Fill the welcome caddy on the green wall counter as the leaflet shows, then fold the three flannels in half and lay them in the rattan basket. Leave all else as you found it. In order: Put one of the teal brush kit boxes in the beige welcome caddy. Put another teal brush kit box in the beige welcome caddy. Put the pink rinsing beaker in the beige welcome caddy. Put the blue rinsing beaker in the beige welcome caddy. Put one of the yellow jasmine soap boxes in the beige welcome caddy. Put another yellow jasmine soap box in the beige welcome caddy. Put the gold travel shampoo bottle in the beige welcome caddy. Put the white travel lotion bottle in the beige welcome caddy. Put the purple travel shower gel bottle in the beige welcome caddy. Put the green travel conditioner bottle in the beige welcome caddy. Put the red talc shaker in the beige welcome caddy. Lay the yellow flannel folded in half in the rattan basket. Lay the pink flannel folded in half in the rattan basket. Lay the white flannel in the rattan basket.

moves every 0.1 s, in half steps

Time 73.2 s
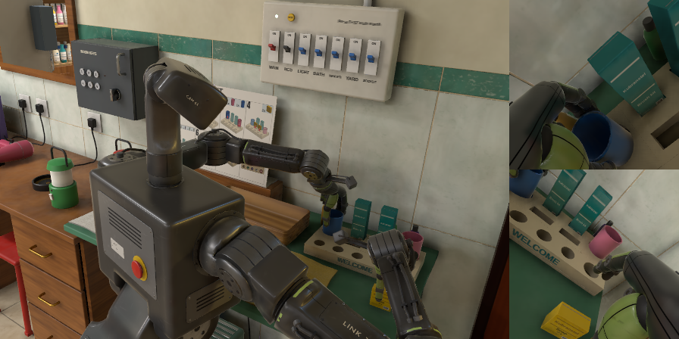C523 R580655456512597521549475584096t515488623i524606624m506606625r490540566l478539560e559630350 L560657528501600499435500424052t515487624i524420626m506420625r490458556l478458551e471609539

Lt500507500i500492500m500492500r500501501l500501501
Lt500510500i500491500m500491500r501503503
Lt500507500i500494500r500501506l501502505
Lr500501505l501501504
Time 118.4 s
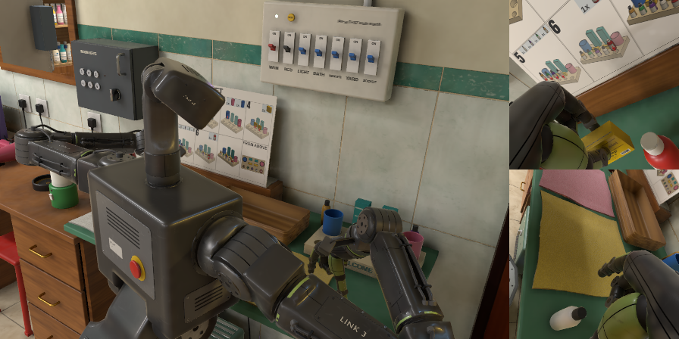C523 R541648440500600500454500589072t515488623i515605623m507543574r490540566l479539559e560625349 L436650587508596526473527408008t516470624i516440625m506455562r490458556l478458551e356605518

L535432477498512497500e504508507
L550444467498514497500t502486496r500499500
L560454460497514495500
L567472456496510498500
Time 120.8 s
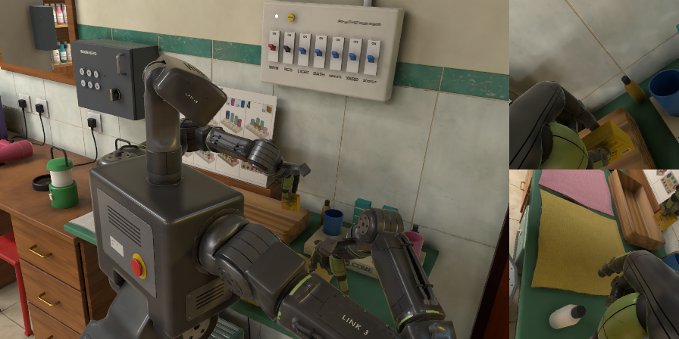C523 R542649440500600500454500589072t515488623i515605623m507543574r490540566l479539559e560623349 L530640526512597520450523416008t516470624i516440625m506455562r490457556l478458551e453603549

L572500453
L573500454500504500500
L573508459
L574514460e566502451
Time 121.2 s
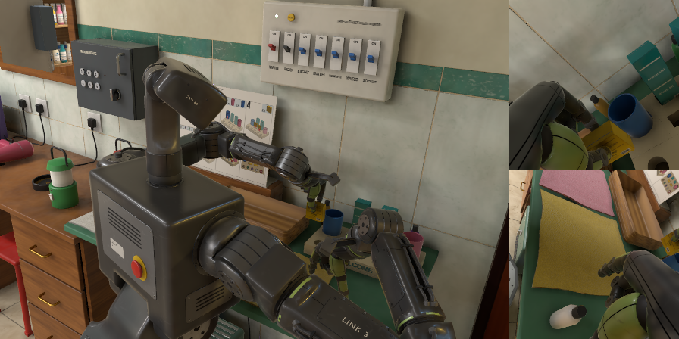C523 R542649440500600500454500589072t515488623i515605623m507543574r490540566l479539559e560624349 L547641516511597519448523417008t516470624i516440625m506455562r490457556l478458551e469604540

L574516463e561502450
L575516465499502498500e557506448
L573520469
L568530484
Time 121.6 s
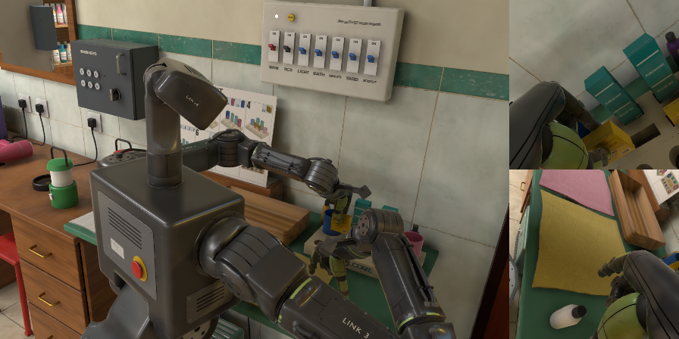C523 R542649440500600500454500589072t515488623i515605623m507543574r490540566l479539559e561625349 L564646509511598519448522418008t516470624i516440625m506455562r490457556l478458551e482605528

L561540498
L542540508
L522532514
L508518512
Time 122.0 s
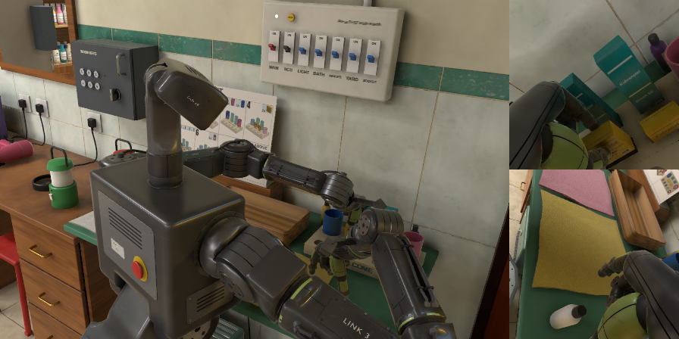C523 R542649440500600500454500589072t515488623i515605623m507543574r490540566l479539559e561625350 L573655511512598519448522418008t516470624i516440625m506455562r490457556l478458551e487610522

hold
hold
hold
hold
hold
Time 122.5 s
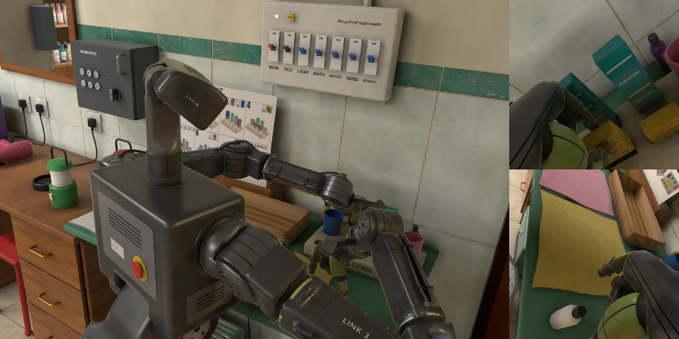C523 R542649440500600500454500589072t515488623i515605623m507543574r490540566l479539559e561625349 L573655511512597519448522418008t516470624i516440625m506455562r490457556l478458551e487610522

L494498502
L493498500
hold
hold
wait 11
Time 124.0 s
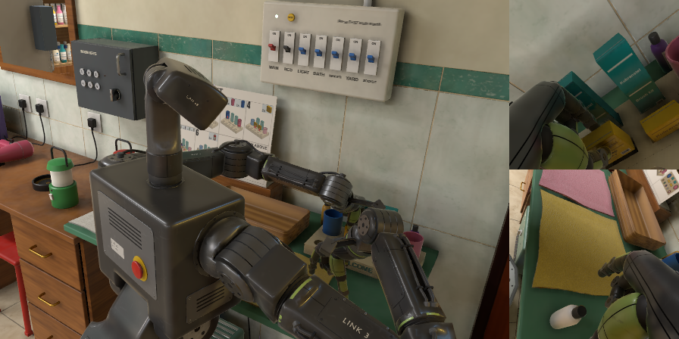C523 R542649440500600500454500589072t515488623i515605623m507543574r490540566l479539559e561625350 L572655511512597519448522418008t516470624i516440625m506455562r490457556l478458551e487610522

L497500499503498505500
L497502499506496508500
L499504498
L498504501
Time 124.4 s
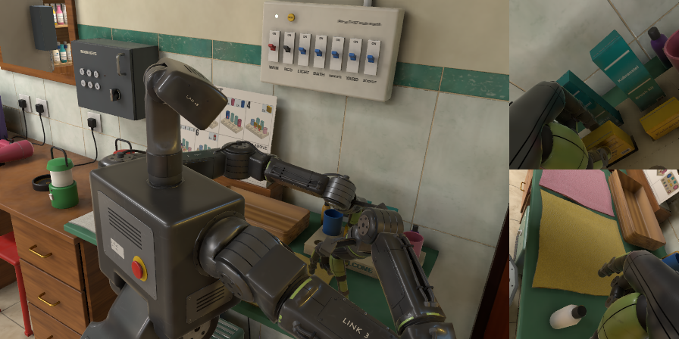C523 R542649440500600500454500589072t515488623i515605623m507543574r490540566l479539559e561625350 L572656511508597521448522417008t516470624i516440625m506455562r490457556l478458551e489610520

hold
L497500502
hold
hold
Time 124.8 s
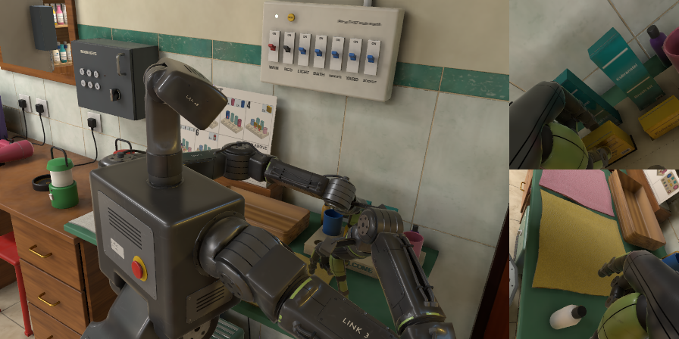C523 R542649440500600500454500589072t515488623i515605623m507543574r490540566l479539559e561625350 L572657511508597521448522417008t516470624i516440625m506455562r490457556l478458551e489611520

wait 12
L497498499
L497500499
L497502499
L497504499
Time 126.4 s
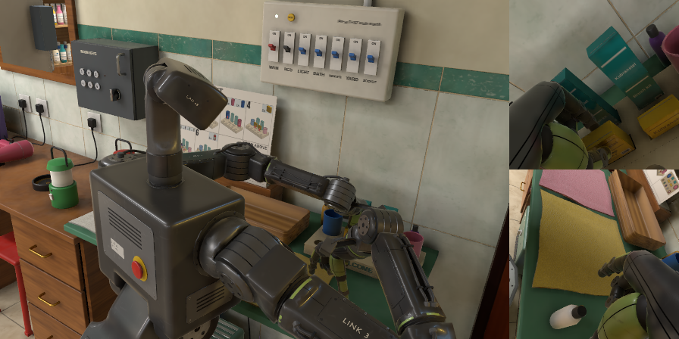C523 R542649440500600500454500589072t515488623i515605623m507543574r490540566l479539559e561625350 L572657511508597521448522417008t516470624i516440625m506455562r490457556l478458551e489611520

L498506501
L498506501
L497506499
L497506499
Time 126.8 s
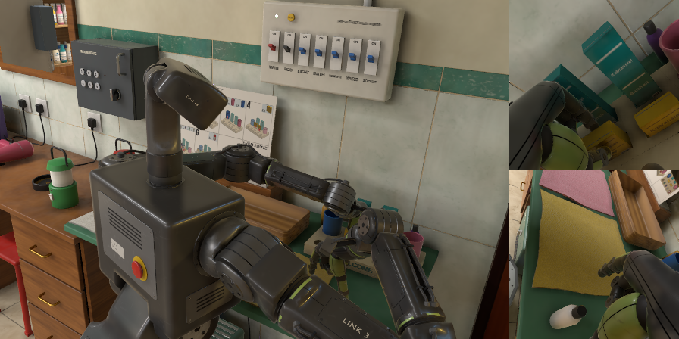C523 R542649440500600500454500589072t515488623i515605623m507543574r490540566l479539559e561625350 L573659511508597521448522417008t516470624i516440625m506455562r490457556l478458551e489612520

L497506499
L497506499e504500495
L497506499e504500495
L496506501e502500499
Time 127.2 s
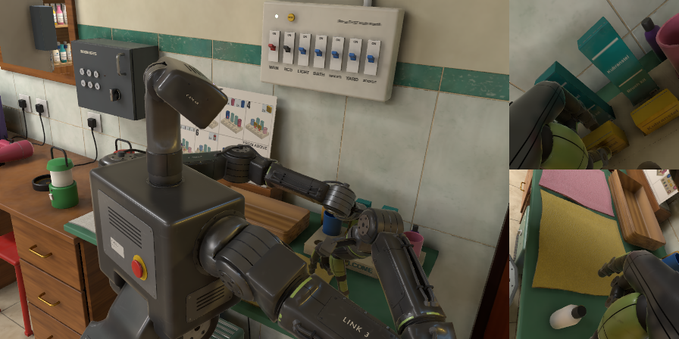C523 R542649440500600500454500589072t515488623i515605623m507543574r490540566l479539559e560624349 L573661511508597521448522417008t516470624i516440625m506455562r490457556l478458551e489612520

L496508501
L498506501
L498504501
L497506499
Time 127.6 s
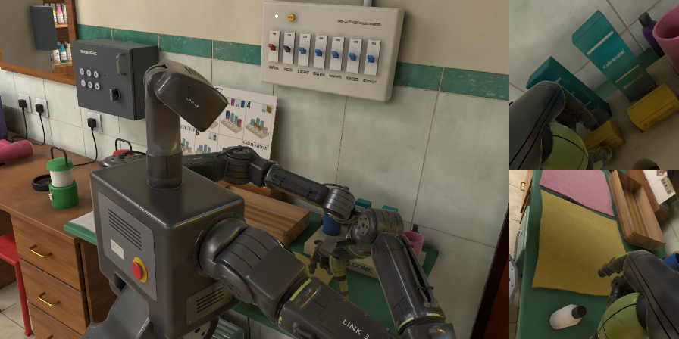C523 R542649440500600500454500589072t515488623i515605623m507543574r490540566l479539559e561625350 L573663511508597521448522417008t516470624i516440625m506455562r490457556l478458551e489613520

hold
hold
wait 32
Lt501492498i500506498
Lt500499500i500501500
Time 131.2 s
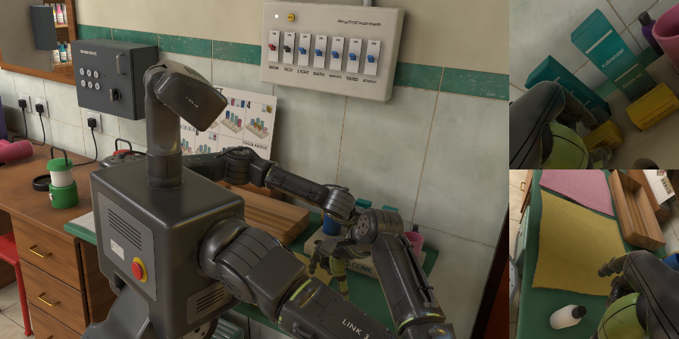C523 R542649440500600500454500589072t515488623i515605623m507543574r490540566l479539559e561625350 L573663511508597521448522417008t516470624i516440626m506455562r490457556l478458551e489614519

Lt500502500i500498500
Lt500504500i500497500
Lt500506500i500492500m500500502r500501502l500501501
Lt500507500i500493499m500501505l500502504
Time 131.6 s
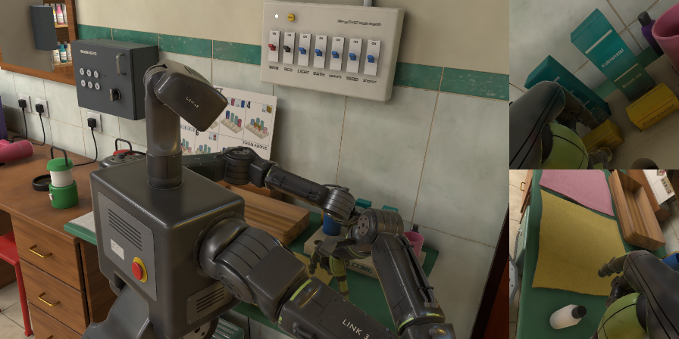C523 R542649440500600500454500589072t515488623i515605623m507543574r490540566l479539559e561625350 L573663511508597521448522417013t516473624i516435626m506455563r490457557l478458551e489614519

Lt499507500m500503506r500502506l501503504
Lt499507501i499499500m500502508r500501504l501501505
L496492501m500500506
L494480499t499505501m500500503r500500502l500500503
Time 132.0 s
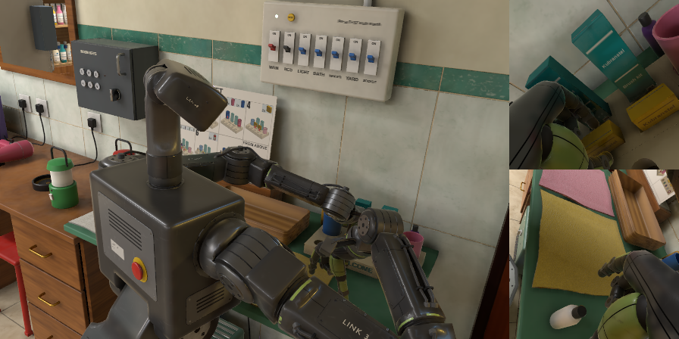C523 R542649440500600500454500589072t515488623i515605623m507543574r490540566l479539559e561625350 L572663511508597521448522417020t515479624i515430625m506458572r490459562l479461556e489613520

L493466497t500512500i500490500m500499502r500500502
L492450496t500506500m500499502r500500502l500500502
L489444495499498498500r500500502
L481444493498494497500t500499500r500500502l501500501
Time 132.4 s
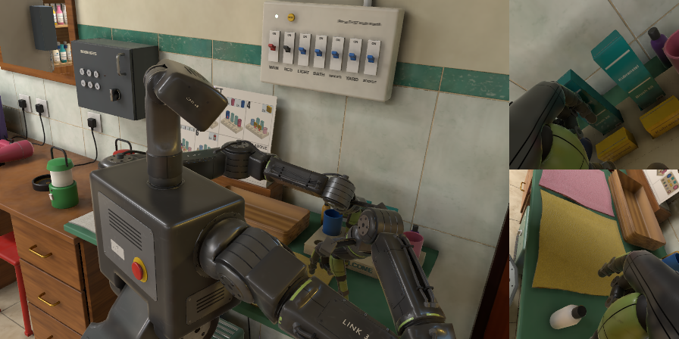C523 R542649440500600500454500589072t515488623i515605623m507543574r490540566l479539559e561625350 L571654510509597521449522417033t515487625i515421626m506456574r490459564l478461559e488609521

L476446497497490495500
L473448499494490494500r500501501e494466509
Re497494495 L470454505494490494500e487456513
L464462514496488498500e483460518
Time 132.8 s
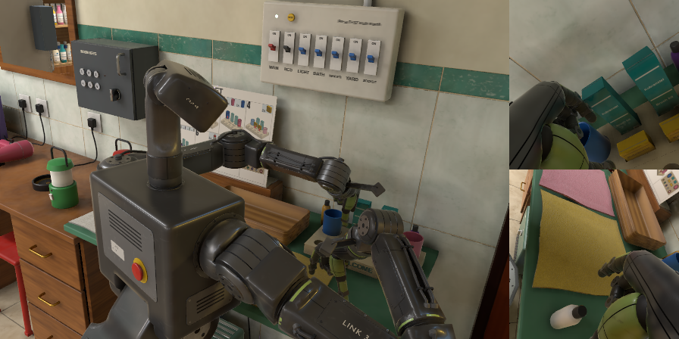C523 R542649440500600500454500589072t515488623i515605623m507543574r490540566l479539559e561625350 L566643509511598518456521413033t515486625i515420625m506456574r490460566l479461559e486602524

L459470525496488501500
L457480529494488502500
L459478529494488499500
L467484522497490499500e482482517
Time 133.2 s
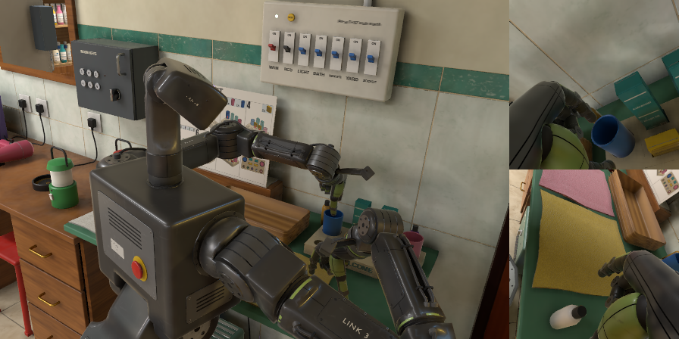C523 R542649440500600500454500589072t515488623i515605623m507543574r490540566l479539559e561625350 L558638515510598516464518408033t515486625i515420625m506456574r490460566l479461559e481599530

L477488513498494501500
L489494505
hold
hold
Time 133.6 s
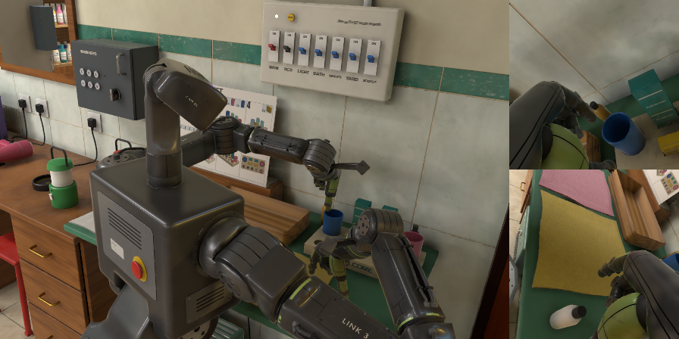C523 R542649440500600500454500589072t515488623i515605623m507543574r490540566l479539559e561625350 L555637517509598515467517407033t515486625i515420625m506456574r490460566l479461559e479597531

hold
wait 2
Lt500501500i500498500m500500502
Lt500508501i502490501m499498516
Lt500517500i505483501m498485536
